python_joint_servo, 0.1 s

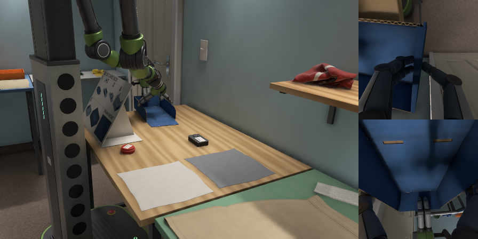R joints -45 11 64 -35 -37 -89, 474 171 58, 9 46 -88, -97 24 2, 126, tips 0 -101 129, 12 102 129, -12 96 133. L joints 10 8 70 -30 -66 -108, 507 326 41, -5 -15 -99, 31 94 -15, 11, tips 0 13 143, 12 -15 145, -12 -15 145. Torso joints 782. Base. Camera -481 -1243 537, 60 74 -32, 78 -62 3
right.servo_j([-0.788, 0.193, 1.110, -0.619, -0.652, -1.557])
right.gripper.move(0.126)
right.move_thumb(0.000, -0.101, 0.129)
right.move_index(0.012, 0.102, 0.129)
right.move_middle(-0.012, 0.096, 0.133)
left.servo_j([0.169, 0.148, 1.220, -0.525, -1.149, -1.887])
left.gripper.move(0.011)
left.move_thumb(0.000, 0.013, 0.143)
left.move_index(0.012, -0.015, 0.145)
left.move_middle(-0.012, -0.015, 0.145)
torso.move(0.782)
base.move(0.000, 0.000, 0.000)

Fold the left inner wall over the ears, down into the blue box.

right.servo_j([-0.791, 0.190, 1.097, -0.659, -0.635, -1.521])
right.move_thumb(0.000, -0.099, 0.130)
right.move_index(0.012, 0.098, 0.132)
right.move_middle(-0.012, 0.095, 0.133)
left.servo_j([0.171, 0.150, 1.221, -0.523, -1.151, -1.891])
left.gripper.move(0.000)
left.move_thumb(0.000, -0.002, 0.136)
left.move_index(0.012, 0.001, 0.138)
left.move_middle(-0.012, 0.002, 0.137)
